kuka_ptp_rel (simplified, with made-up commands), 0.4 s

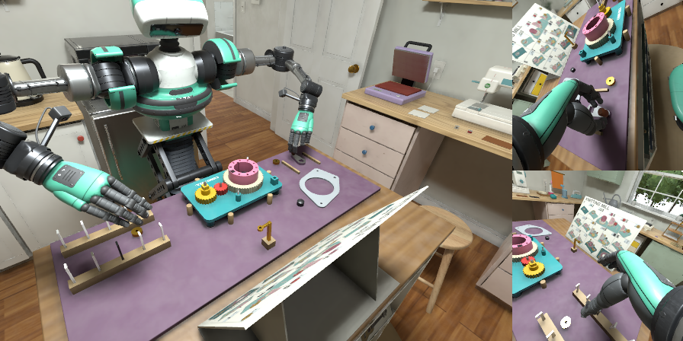R joints 128 78 -120 90 138 -52 -25, 524 -329 177, -1 46 -89, 88 42 21, 96, tips 15 -12 123, 21 104 125, 4 106 126, -13 106 122, -27 101 104. L joints 83 90 -82 118 109 -53 -36, 408 290 59, 0 -1 -100, -55 83 0, 28, tips 15 -25 124, 24 -68 125, 6 -69 125, -10 -40 66, -22 -39 59. Torso joints 227. Base. Camera 1005 -380 558, -64 52 -57, 61 79 4

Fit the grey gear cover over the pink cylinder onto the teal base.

R: PTP_REL {A1 -0.01, A2 -0.05, A3 0.00, A4 -0.02, A5 0.01, A6 0.01, A7 0.01}
L: PTP_REL {A1 0.94, A2 -8.83, A3 2.64, A4 -5.47, A5 -2.75, A6 -2.73, A7 5.18}
